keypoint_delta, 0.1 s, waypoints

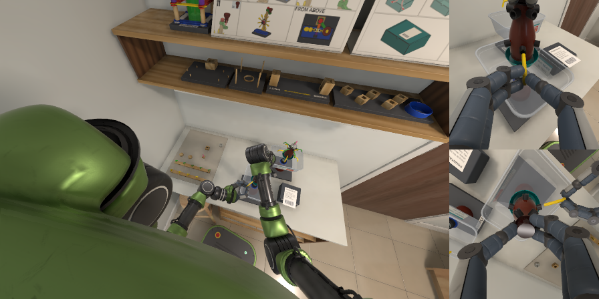R 192 725 338, -1 100 0, -90 -1 -43, 15, tips 0 -16 144, 12 16 146, -12 16 146. L 118 801 284, 77 41 49, 52 2 -85, 0, tips 0 10 145, 12 -8 146, -12 -7 147. Base. Camera 1019, 0 83 55, 100 0 0

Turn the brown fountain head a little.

R499500501489500492515501505t500521490i500483493m500483493 L504506503500490508505490500t500492497i500507497m500507497 B499500500
